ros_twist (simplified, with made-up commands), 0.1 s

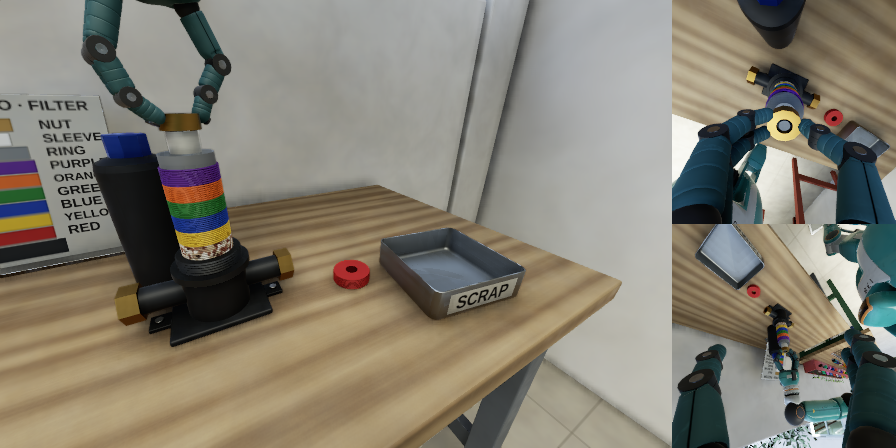R 361 -264 420, 16 55 -82, -90 43 11, 126, tips 0 -75 146, 12 74 147, -12 74 147. L 507 78 253, 0 0 -100, 58 -81 -1, 28, tips 0 24 145, 12 -19 146, -12 -22 146. Base. Head -12 24. Camera 199 -19 252, 89 -20 -41, -21 -98 0

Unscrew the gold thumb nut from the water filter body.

right_twist: {linear: {x: 0.000, y: 0.000, z: 0.000}, angular: {x: 0.00, y: 0.00, z: 0.00}}
right_gripper: {position: 0.126}
right_thumb: {thumb_x: 0.000, thumb_y: 0.000, thumb_z: 0.000}
right_index: {index_x: 0.000, index_y: 0.000, index_z: 0.000}
right_middle: {middle_x: 0.000, middle_y: 0.000, middle_z: 0.000}
left_twist: {linear: {x: 0.003, y: 0.001, z: 0.000}, angular: {x: 0.01, y: -0.03, z: 2.00}}
left_gripper: {position: 0.013}
left_thumb: {thumb_x: 0.000, thumb_y: 0.000, thumb_z: 0.000}
left_index: {index_x: 0.000, index_y: 0.000, index_z: 0.000}
left_middle: {middle_x: 0.000, middle_y: 0.000, middle_z: 0.000}
cmd_vel: {linear: {x: 0.000, y: 0.000}, angular: {z: 0.00}}
head: {pan: 0.00, tilt: 0.00}
